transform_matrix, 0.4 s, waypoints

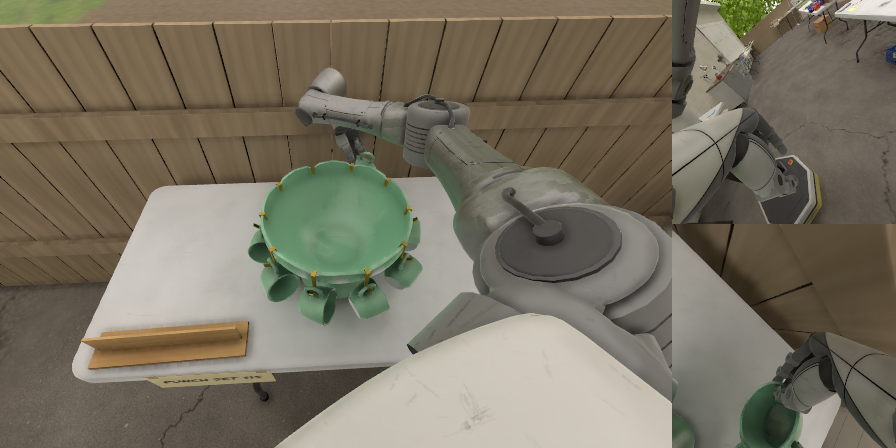R 642 -528 139, -69 6 -73, 54 -63 -56, 0, tips 17 42 134, 26 56 135, 7 58 135, -11 46 60. L 485 299 352, 0 0 -100, 93 -37 0, 21, tips 14 -25 134, 16 -76 135, 7 -47 80, -11 -43 71. Base. Head -38 50. Camera 119 -47 728, 50 -39 -77, -61 -79 0
right matrix: 0.493 0.535 -0.686 0.642 0.772 -0.632 0.062 -0.528 -0.401 -0.560 -0.725 0.139; gripper: 0.000; thumb: 0.017 0.042 0.134; index: 0.026 0.056 0.135; middle: 0.007 0.058 0.135; ring: -0.011 0.046 0.060
left matrix: 0.367 0.930 0.002 0.485 0.930 -0.367 0.000 0.299 0.001 0.002 -1.000 0.352; gripper: 0.021; thumb: 0.014 -0.025 0.134; index: 0.016 -0.076 0.135; middle: 0.007 -0.047 0.080; ring: -0.011 -0.043 0.071
base: 0.000 0.000 0.000
head: -0.657 0.878

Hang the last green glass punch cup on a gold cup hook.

right matrix: 0.450 0.521 -0.726 0.652 0.760 -0.649 0.005 -0.508 -0.469 -0.554 -0.688 0.140; thumb: 0.016 0.057 0.128; index: 0.024 0.050 0.132; middle: 0.006 0.050 0.131; ring: -0.011 0.045 0.060
left matrix: 0.367 0.930 0.003 0.484 0.930 -0.367 -0.001 0.299 0.000 0.003 -1.000 0.353; gripper: 0.020; thumb: 0.015 -0.024 0.134; ring: -0.011 -0.044 0.071
